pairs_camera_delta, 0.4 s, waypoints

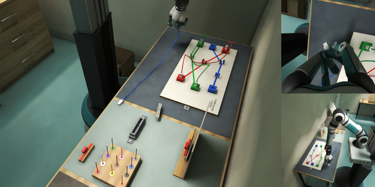R 215 -397 1308, 1 42 91, 35 85 -40, 19, tips 0 29 98, 13 0 144, 6 -10 116, -5 -11 115, -13 0 144. Base. Camera 1582, -1 -68 -73

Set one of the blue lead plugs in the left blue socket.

position x=+48 y=-13 z=-40 rotation rx=-14.3 ry=-1.6 rz=-18.1 grip=+4 thumb thumb_x=+0 thumb_y=-1 thumb_z=+2 index index_x=-19 index_y=+2 index_z=-12 middle middle_x=-15 middle_y=-2 middle_z=-15 ring ring_x=+14 ring_y=-3 ring_z=-17 little little_x=+19 little_y=+2 little_z=-13 | base forward=+0 left=+0 turn_left=+0.0
